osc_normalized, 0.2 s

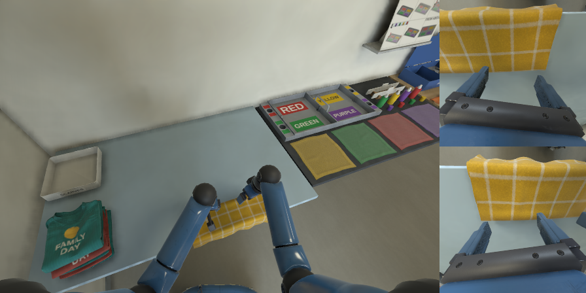R 505 -128 74, 15 18 -97, -51 86 8, 93. L 445 65 74, 20 8 -98, -14 99 5, 94. Base. Head 0 50. Camera 107 0 879, 64 0 -77, 0 -100 0

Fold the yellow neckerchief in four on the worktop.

[0.020, 0.039, -0.066, -0.092, 0.069, -0.132, -0.99, 0.011, -0.022, -0.064, -0.062, 0.079, 0.155, -0.99, 0.000, 0.000, 0.000, 0.000, 0.000]
